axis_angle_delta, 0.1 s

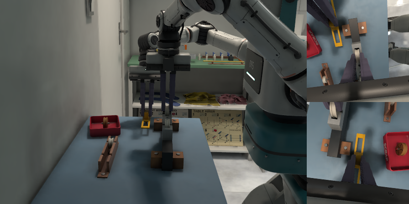R 458 -151 826, -2 39 -92, 100 5 0, 14. L 383 -43 888, 0 0 -100, -100 -5 0, 12. Camera 354 884 1188, 7 -95 -29, -100 -8 1

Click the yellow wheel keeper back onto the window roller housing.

right position: 0.0 0.0 0.0; gripper: 0.0
left position: 0.0 0.0 -0.9; rotation: -0.71 -0.62 0.33 0.1; gripper: 0.0
